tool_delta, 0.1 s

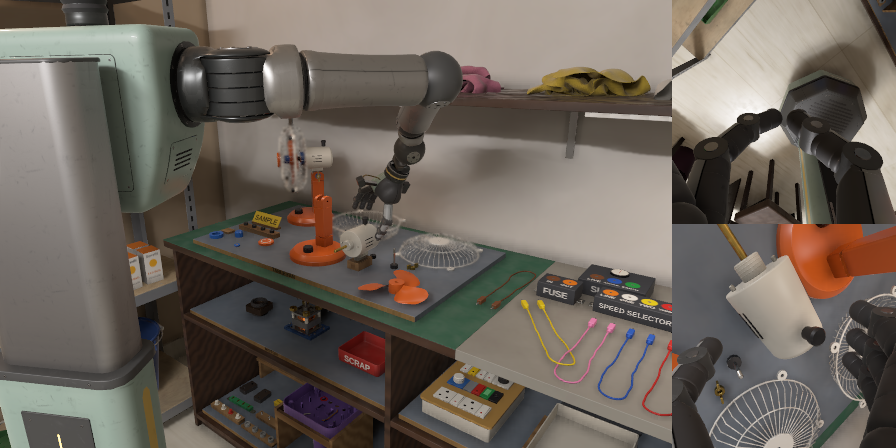R 85 428 1333, -39 86 33, -31 -46 83, 101, tips 0 -60 145, 23 58 147, 0 58 147, -23 57 147. L -710 404 1287, -1 100 -1, 100 1 7, 3, tips 0 11 145, 23 -103 129, 0 -9 146, -23 -103 129. Base. Camera 1369, -1 31 95, 100 2 0

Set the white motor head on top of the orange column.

R499488503487505466499t500500500i500500500m500500500r500501500 L500500500500500500499t500500499i500500500m500500500r500500500 B500500500
